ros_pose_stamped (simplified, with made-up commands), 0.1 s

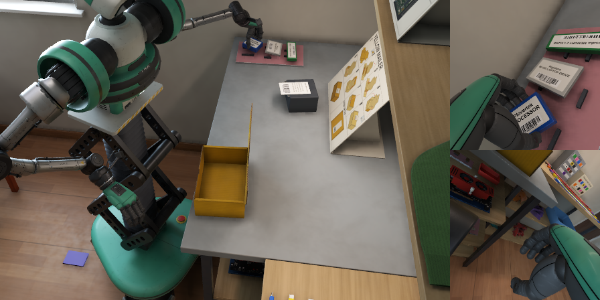R 157 -228 745, 19 -9 -98, 98 -8 19, 40, tips 15 19 124, 21 75 125, 4 75 126, -13 74 122, -27 77 109. L 123 769 853, -1 1 -100, -20 -98 -1, 53, tips 16 -13 124, 21 -81 125, 4 -80 125, -13 -79 122, -27 -77 109. Base. Camera 892 -953 2000, -34 63 -70, 89 47 -1
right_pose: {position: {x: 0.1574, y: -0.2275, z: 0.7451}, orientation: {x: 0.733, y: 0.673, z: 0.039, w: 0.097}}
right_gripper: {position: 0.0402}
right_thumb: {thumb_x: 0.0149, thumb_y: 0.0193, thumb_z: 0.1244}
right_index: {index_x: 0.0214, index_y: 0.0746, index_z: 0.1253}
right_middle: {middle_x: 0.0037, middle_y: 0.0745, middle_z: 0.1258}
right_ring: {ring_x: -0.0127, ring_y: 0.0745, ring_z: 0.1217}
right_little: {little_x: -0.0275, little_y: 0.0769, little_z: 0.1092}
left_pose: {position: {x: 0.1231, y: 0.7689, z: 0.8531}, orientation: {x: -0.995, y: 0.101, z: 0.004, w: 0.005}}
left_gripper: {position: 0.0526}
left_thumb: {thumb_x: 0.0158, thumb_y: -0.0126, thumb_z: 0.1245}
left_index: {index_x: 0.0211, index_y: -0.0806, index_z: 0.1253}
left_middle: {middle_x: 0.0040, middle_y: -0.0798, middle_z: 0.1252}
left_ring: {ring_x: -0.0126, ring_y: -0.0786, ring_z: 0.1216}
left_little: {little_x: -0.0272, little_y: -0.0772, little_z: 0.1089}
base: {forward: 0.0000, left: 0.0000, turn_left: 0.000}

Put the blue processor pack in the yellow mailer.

right_pose: {position: {x: 0.1573, y: -0.2277, z: 0.7451}, orientation: {x: 0.733, y: 0.673, z: 0.039, w: 0.096}}
right_gripper: {position: 0.0404}
right_thumb: {thumb_x: 0.0149, thumb_y: 0.0199, thumb_z: 0.1245}
right_little: {little_x: -0.0277, little_y: 0.0766, little_z: 0.1092}
left_pose: {position: {x: 0.1240, y: 0.7686, z: 0.9018}, orientation: {x: -0.995, y: 0.102, z: 0.004, w: 0.005}}
left_gripper: {position: 0.0379}
left_thumb: {thumb_x: 0.0152, thumb_y: -0.0303, thumb_z: 0.1217}
left_index: {index_x: 0.0210, index_y: -0.0706, index_z: 0.1242}
left_middle: {middle_x: 0.0041, middle_y: -0.0730, middle_z: 0.1241}
left_ring: {ring_x: -0.0120, ring_y: -0.0765, ring_z: 0.1219}
left_little: {little_x: -0.0272, little_y: -0.0759, little_z: 0.1089}
base: {forward: 0.0001, left: 0.0001, turn_left: 0.000}
